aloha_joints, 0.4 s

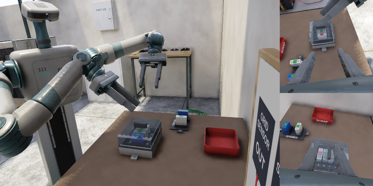R joints 74 9 -65 124 -142 100 64, 582 117 157, 67 39 -64, 50 -86 0, 40. L joints -25 100 34 131 -64 46 -20, 491 282 178, 37 -63 -68, -86 -51 0, 62. Torso joints 610. Base. Camera 1133 -304 442, -73 60 -33, 66 75 -8
[-0.429, 1.738, 0.585, 2.279, -1.112, 0.794, -0.342, 0.48, 1.297, 0.160, -1.143, 2.166, -2.482, 1.747, 1.112, 0.31, 0.610, 0.000, 0.000, 0.000]

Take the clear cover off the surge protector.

[-0.428, 1.737, 0.585, 2.279, -1.112, 0.795, -0.342, 0.48, 1.259, 0.220, -1.253, 2.110, -2.557, 1.599, 1.119, 0.31, 0.611, 0.000, 0.000, 0.000]
